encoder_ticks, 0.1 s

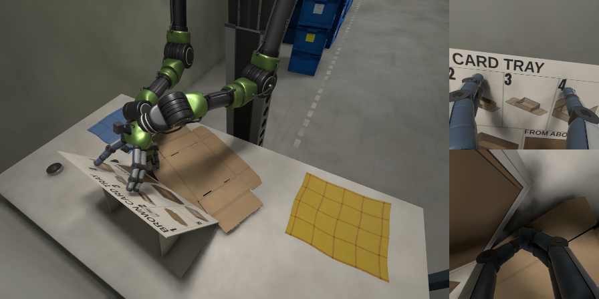R joints -17 12 77 18 -54 151, 574 -46 29, -1 -1 -100, -77 -64 1, 0, tips 0 -1 141, 12 1 144, -12 1 144. L joints -13 13 93 39 -48 70, 722 46 240, 87 0 -50, 1 -100 0, 126, tips 0 74 146, 12 -73 147, -12 -74 147. Torso joints 712. Base. Camera 818 469 693, -54 -37 -76, -55 83 -2
1859,2187,2925,2255,1437,3761,0,0,-1,141,12,1,144,-12,1,144,1897,2190,3108,2491,1497,2839,126,0,74,146,12,-73,147,-12,-74,147,712,0,0,2048

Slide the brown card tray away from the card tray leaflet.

1858,2188,2918,2255,1442,3760,0,0,16,131,12,-13,137,-12,-13,137,1897,2192,3106,2492,1498,2838,126,0,74,146,12,-73,147,-12,-74,147,712,0,0,2048
